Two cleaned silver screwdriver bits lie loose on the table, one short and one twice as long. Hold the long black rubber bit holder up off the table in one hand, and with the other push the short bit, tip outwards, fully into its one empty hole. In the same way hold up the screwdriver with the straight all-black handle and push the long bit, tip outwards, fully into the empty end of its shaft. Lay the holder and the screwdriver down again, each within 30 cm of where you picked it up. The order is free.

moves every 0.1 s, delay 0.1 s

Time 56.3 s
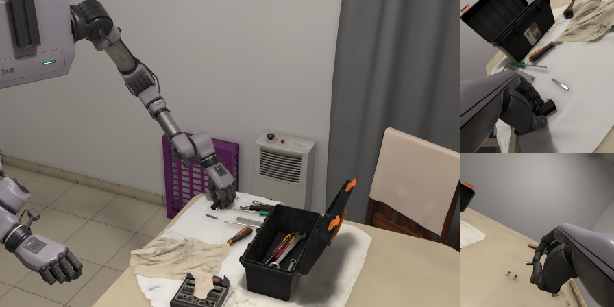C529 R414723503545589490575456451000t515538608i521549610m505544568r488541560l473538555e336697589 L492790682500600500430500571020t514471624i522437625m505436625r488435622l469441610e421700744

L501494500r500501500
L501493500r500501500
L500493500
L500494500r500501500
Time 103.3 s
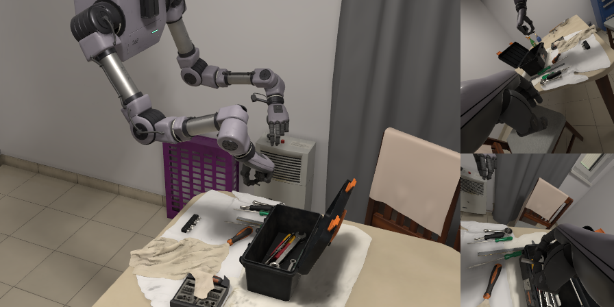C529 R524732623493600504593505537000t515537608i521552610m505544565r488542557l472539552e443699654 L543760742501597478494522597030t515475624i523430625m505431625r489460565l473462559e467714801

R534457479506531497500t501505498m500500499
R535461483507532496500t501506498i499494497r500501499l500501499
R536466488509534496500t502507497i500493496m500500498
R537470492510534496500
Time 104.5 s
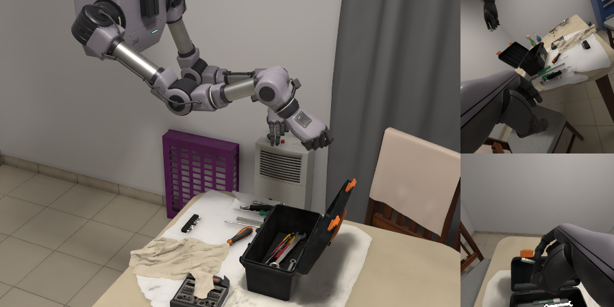C529 R565697616532590530567500426000t515538608i521552610m505545563r488543556l472540551e467678660 L543760742501597478494522597031t515476624i523430625m505431625r489460566l473462560e467714801

Rt501504498i500496497m500499501r500500501l500500501
hold
Rm500499502
Rr500499501
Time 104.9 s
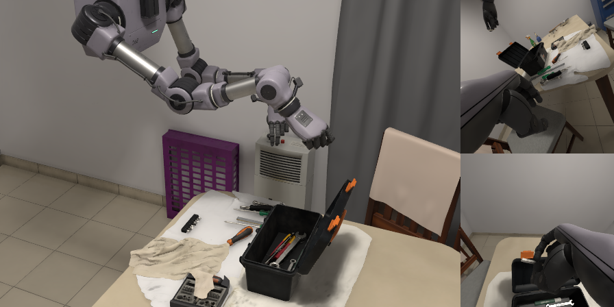C529 R565697616533590530567500426000t515538608i521552610m505544564r488543557l472540552e467679660 L543760742501597478494522597031t515476624i523430625m505431625r489460566l473462560e467714801

B501495495
B502483482
B503467467
B504454453
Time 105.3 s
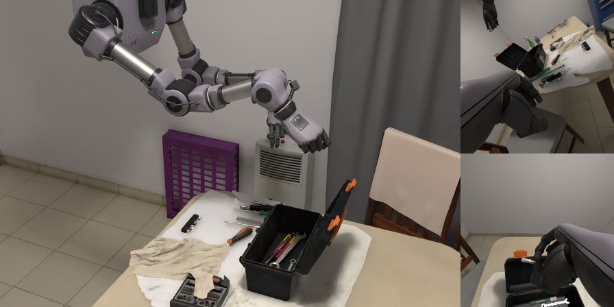C529 R557697602534590528563501422000t515538608i521552610m505544565r488542557l472540552e460679651 L541760730500597478499522597031t515476624i523430625m505431625r489460566l473462560e468714792

B504447446
B504446445
B504451450
B503462460
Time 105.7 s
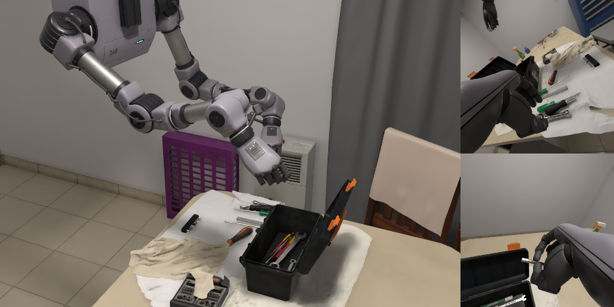C529 R524697558538590522550500413000t515538608i521552610m505544565r488542557l472540552e437679623 L528760686496597478515523596031t515476624i523430625m505431625r489460566l473462560e468714761

Ri499495497l500499501 B502477475
Rm500500499
hold
hold
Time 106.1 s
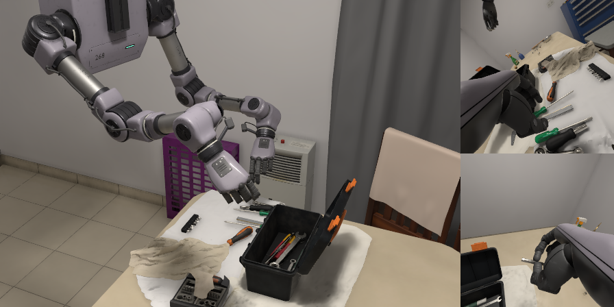C529 R514697548539590521546501411000t515538608i521552610m505544564r488542557l473539553e430679616 L524760676496598478519522596031t515476624i523430625m505431625r489460566l473462560e467714753

Rm500500501
hold
hold
hold
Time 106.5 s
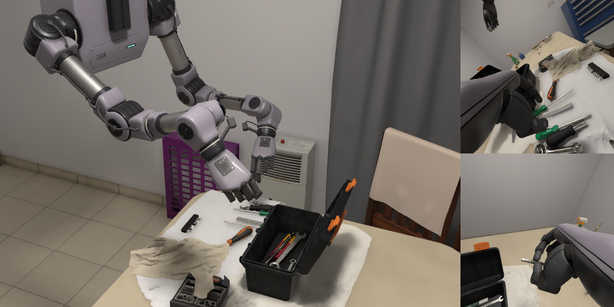C529 R514697549539590521546500411000t515538608i521552610m505544565r488542557l473539553e430679617 L524760677496597478519522596031t515476624i523430625m505431625r489460566l473462560e467714753

hold
L506504500501500498500
L512509501501501496500
L514517500501501496500
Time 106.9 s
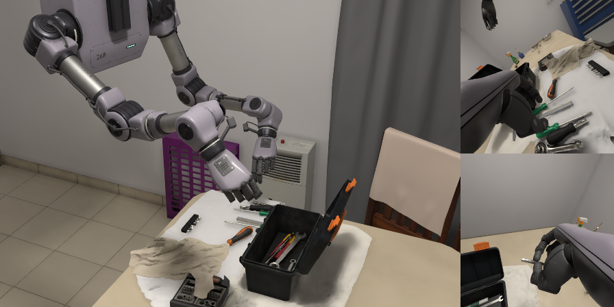C529 R514697548539590521546500411000t515538608i521552610m505544565r488542557l473539553e430679616 L527762677498598479520521596031t515476624i523430625m505431625r489460566l473462560e468713752

L511524499501501497500
L500529497500501499500
L491529497499500502500
L487523497499500504500
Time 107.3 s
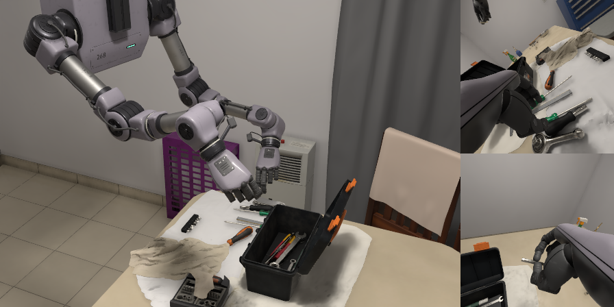C529 R514697548539590520546500411000t515538608i521552610m505544565r488542557l473539553e430679616 L528773676499598479522521595031t515476624i523430625m505431625r489460566l473462560e469713747

L487515497499500504500
L493507498
L497502500
hold
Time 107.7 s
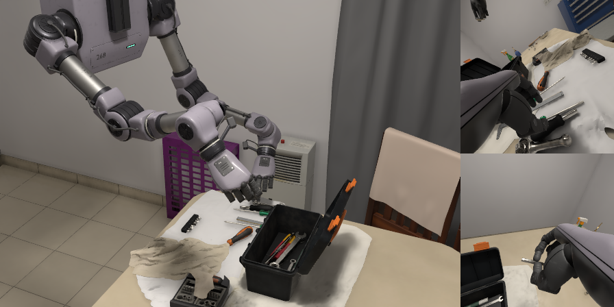C529 R514697548539590521546501411000t515538608i521552610m505544565r488542557l473539553e430679616 L524777675495597478521523595031t515476624i523430625m505431625r489460566l473462560e467714746

hold
L498504501t500499500i500502500m500501500
L497509502t500497500
L495514502t501491498i500504499m500503499r500500498l500500498
L495517502500499500500t500500501i500501500m500499500r500500499l500500499
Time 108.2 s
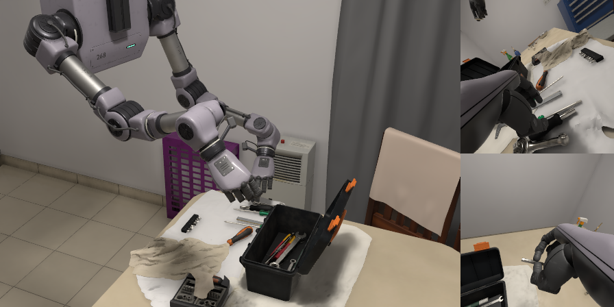C529 R514697548539590521546501411000t515538608i521552610m505544565r488542557l473539553e430679616 L523780675495597478521522595028t515475624i522432625m505431625r489460566l473462560e467714746

L496517501t500496499i500503499m500502499
L497515501t499503501i500499501m500500501r500500501l500500501
L499513500i500499500
L500510500
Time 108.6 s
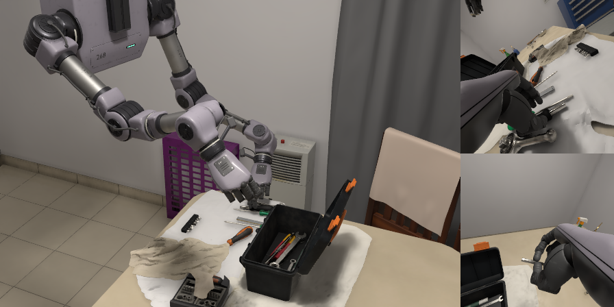C529 R514697548539590520546500411000t515538608i521552610m505544565r488542557l473539553e430679616 L522787676495597478520523595024t515472624i522433625m505432625r489460566l473462559e467714744

L500507500
L500504500t500501500
hold
L500502500
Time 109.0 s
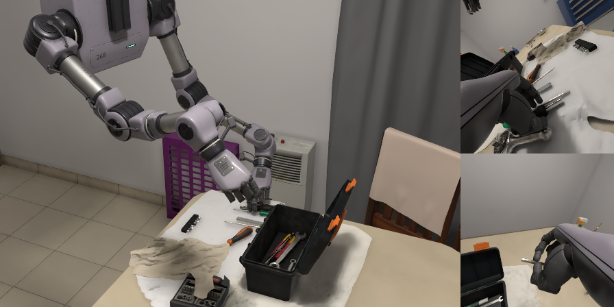C529 R514697548539590521546500411000t515538608i521552610m505544565r488542557l473539553e430679616 L522789676495597478520522595026t515473624i522432625m505432625r489460566l473462559e467714743

hold
hold
Lt500502500
Lt500500501m500502500
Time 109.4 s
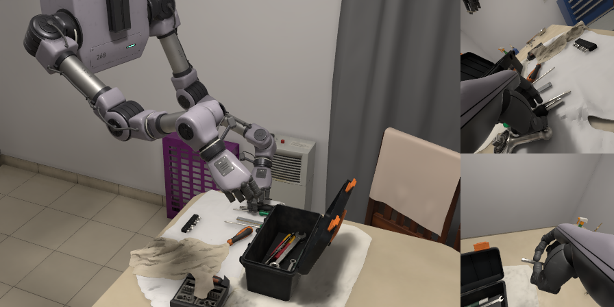C529 R514697548539590521546500411000t515538608i521552610m505544565r488542557l473539553e430679616 L522790676496597478520522595026t515473624i522432625m505432625r489460566l473462559e468714743

Lt500496500i500504500m500505500
Lt500493500i499507500m500501500
Lt500496500i499510500m500499500
Lt500494498i500501499m500505498r500500499
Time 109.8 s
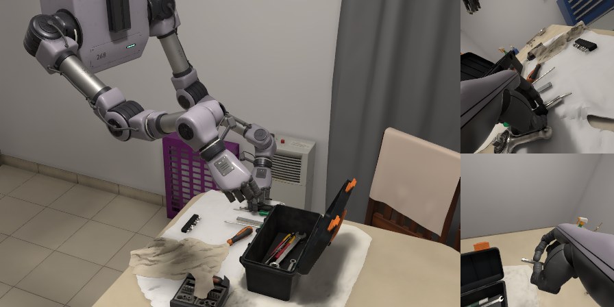C529 R514697548539590521546500411000t515538608i521552610m505544565r488542557l473539553e430679616 L522790676496597478520522595020t515470625i522437626m505433626r489460566l473462559e468714743

Lt501482494i500506497m500512496r500500497l500500498
Lt503472489i499511495m500517494
Lt503471489i499513496m500518494r500500497l500500497
Lr500500497
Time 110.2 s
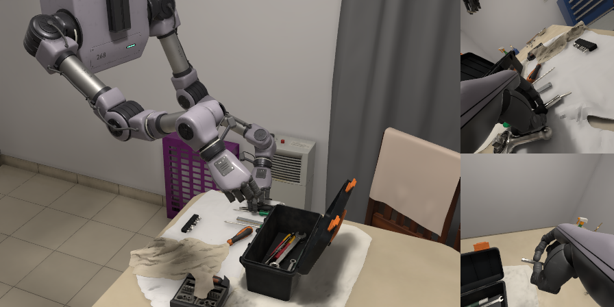C529 R514697548539590521546500411000t515538608i521552610m505544565r488542557l473539553e430679616 L522790676496597478520523595017t515468624i522437625m505435626r489460563l473462557e468714743

Lm500517493l500500498
Lt503472488m500518492r500500497l500500498
Ll500500498
Lr500499497l500500498
hold
L499500501i499514495r500499498l500499498
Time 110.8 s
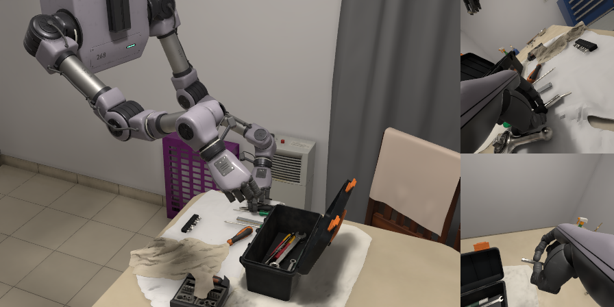C529 R514697548539590521546500411000t515538608i521552610m505544565r488542557l473539553e430679616 L522789676496597477520523595016t516467624i522437625m505434626r488459558l473462554e468714743

L499498501
L500493501
L500488501r500499499l500499499
L501483500
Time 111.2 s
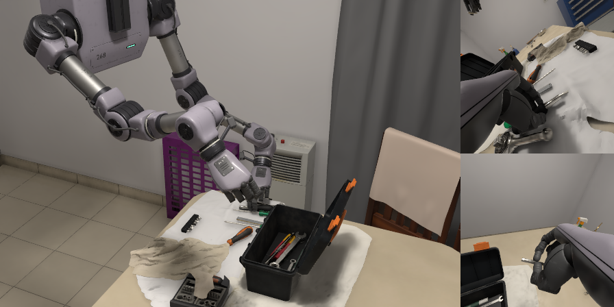C529 R514697548539590521546501411000t515538608i521552610m505544565r488542557l473539553e430679616 L522787676495597478520523595014t515466624i522437625m505438625r488459557l473461552e466714744

L500481500t502480493i499511497m500511496r500499499l500499499
L500484500t502478492m500511495l500499499
L500489500t503475490i499513496m500513494
Lt503472488i499514495m500514493
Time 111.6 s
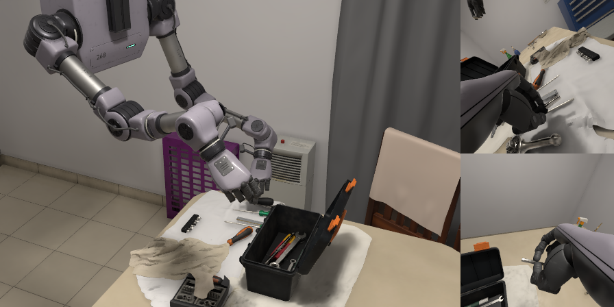C529 R514697548539590521546501411000t515538608i521552610m505544565r488542557l473539553e430679616 L522780676496597478520522595014t515467624i522437625m505438625r488457556l472460551e465715747

hold
L500500500
hold
L500499499
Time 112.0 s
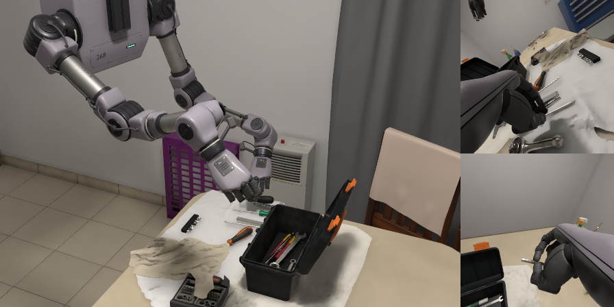C529 R514697548539590521546500411000t515538608i521552610m505544565r488542557l473539553e430679616 L522779676495597478520522595014t515467624i522437625m505438625r488457556l472460551e465715747

L497495495498502501500
L493488488496504502500
L489479479494507503500
Rt502503499 L486471471492509504500
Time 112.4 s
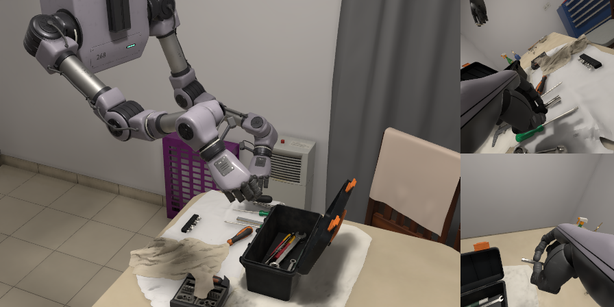C529 R514697549539590521546501411000t515538608i521552610m505544565r488542557l473539553e430679616 L519774671491596473525528593014t515467624i522437625m505438625r488457556l472460551e465715745

L486465465491510504500
L486461460490511503500
L489459457489510502500
L492458456490509501500
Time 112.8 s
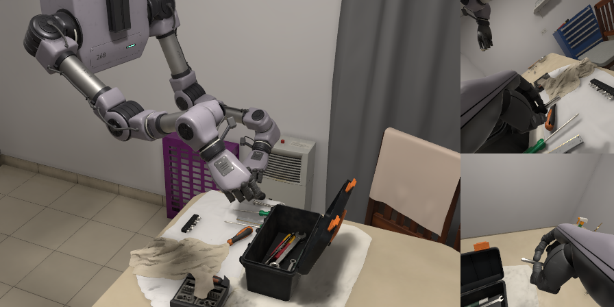C529 R514697548539590520546500411000t516537608i521552610m505544565r488542557l473539553e430679616 L513758654483591462537542583014t515467624i522437625m505438625r488457556l472460551e467714735

L496458456491507500500
R500500500 L501459456492505499500
R497502503503503500500 L505460454493502498500
R495503506507507501500 L508462454494500498500
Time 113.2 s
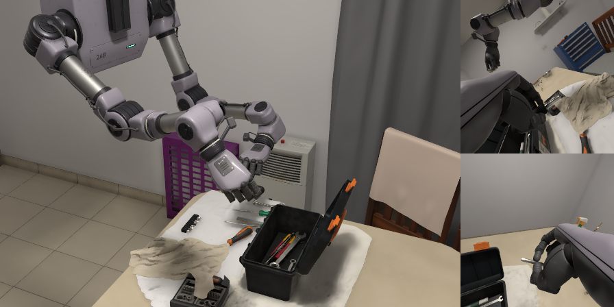C529 R514697549539589521544502410000t516537608i521552610m505544565r488542557l473539553e430679617 L513740634481586453544551574014t515467624i522437625m505439625r488457556l472460551e470710720

R490507511512513502500 L510463454494497497500
R486508513515518502500 L513464454495495496500
R482511517518522502500t501504499 L514464454497494495500
R480510518519525503500t501505498i499494496m500500499l500501499 L516464454497493495500
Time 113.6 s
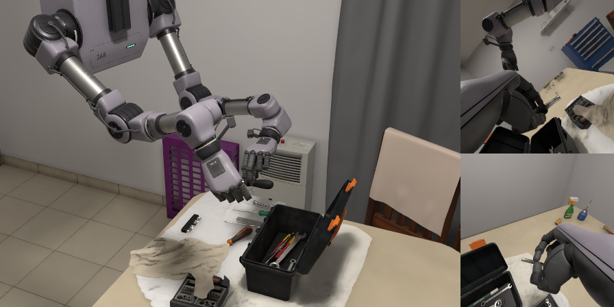C529 R508700555544585529520523405000t516537608i521552610m505544565r488542557l473539553e429683620 L518724613488583446542553573014t515467624i522437625m505439625r488457556l472460551e474702704

R477510518519527504500t502506498i500493496r500501499 L517463454497491494500t505472488
R478509518518527504500t502507497i500492495m500501498 L518462455497490494500
R484508520515522503500t502508496l500500499 L516462456497489493500
R492505522512517503500i499491494r500500499 L516460457497489492500
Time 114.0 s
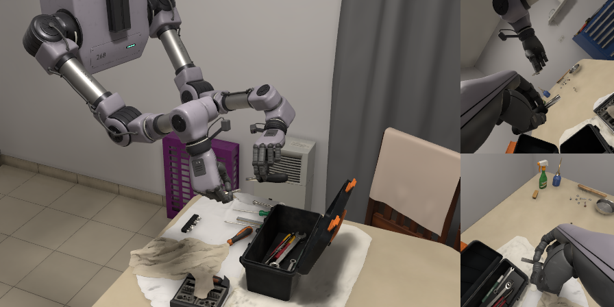C529 R500704563553579532483547413000t515538609i521552610m505545563r488543557l472540552e428688626 L526707593503581442536553576014t516467624i522437625m505439625r488457556l472460551e476691690

R503502524509508501500 L513463463498491492500
R512500527507502499500 L511465468498492493500
R516499526505498499500t502507497i500492495 L507474477498494494500
R516498524504497498500t501504498i499495496 L504482485498495496500
